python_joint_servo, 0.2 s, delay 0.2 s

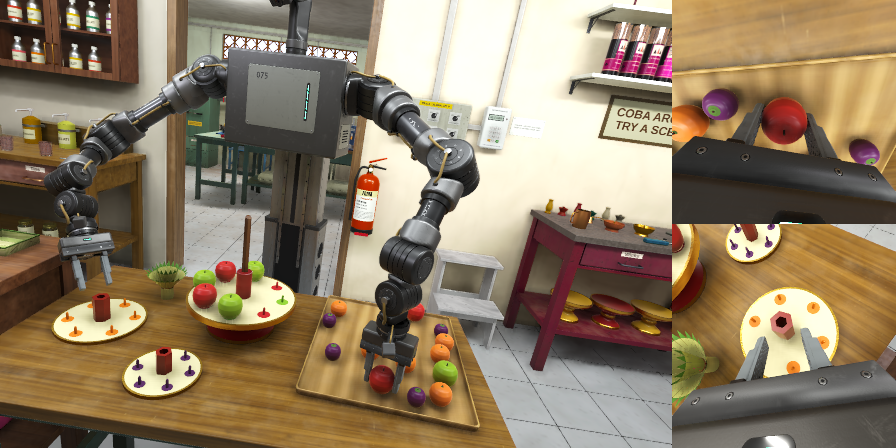R joints 26 49 -50 85 -43 -3 -144, 501 -297 90, 32 56 -77, 86 -50 0, 46. L joints 66 42 -119 68 -43 -2 -71, 485 431 28, -1 0 -100, -20 -98 0, 54. Torso joints 874. Base. Camera 1208 440 578, -94 -20 -29, -25 96 13
right.servo_j([0.456, 0.864, -0.865, 1.479, -0.750, -0.051, -2.514])
right.gripper.move(0.046)
left.servo_j([1.159, 0.728, -2.071, 1.195, -0.748, -0.028, -1.233])
left.gripper.move(0.054)
torso.move(0.874)
base.move(0.000, 0.000, 0.000)

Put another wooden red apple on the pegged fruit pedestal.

right.servo_j([0.455, 0.864, -0.865, 1.478, -0.750, -0.049, -2.515])
left.servo_j([1.259, 0.806, -2.036, 1.495, -0.870, -0.164, -1.088])
left.gripper.move(0.044)
